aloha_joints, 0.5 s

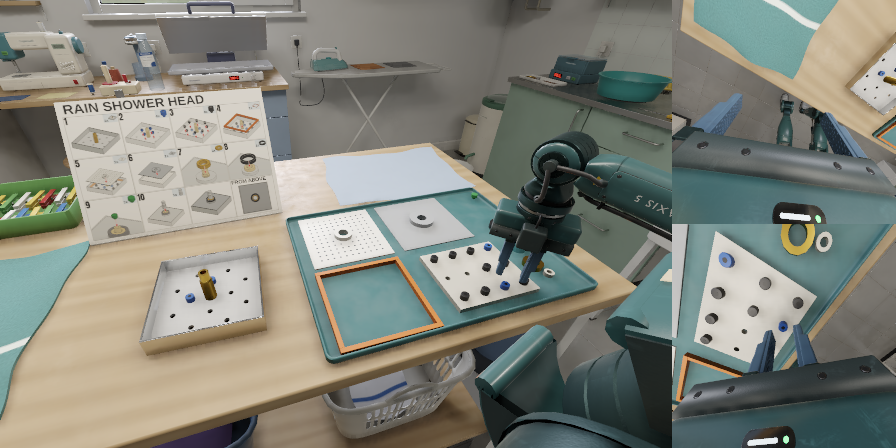R joints 109 113 -104 116 -95 96 -112, 253 -525 58, 0 0 -100, -91 -42 0, 26. L joints 119 44 -98 87 -70 103 -136, 481 244 254, 0 0 -100, 0 -100 0, 110. Torso joints 379. Base. Head -35 36. Camera 101 -50 443, 67 -46 -59, -57 -82 0
[2.082, 0.772, -1.719, 1.519, -1.215, 1.800, -2.379, 1.00, 1.901, 1.972, -1.819, 2.016, -1.661, 1.678, -1.954, 0.24, 0.379, 0.000, 0.000, 0.000, -0.602, 0.626]

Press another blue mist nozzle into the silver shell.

[2.082, 0.771, -1.719, 1.519, -1.215, 1.800, -2.379, 1.00, 1.882, 1.972, -1.854, 2.019, -1.678, 1.627, -1.947, 0.24, 0.379, 0.000, 0.000, 0.000, -0.602, 0.626]
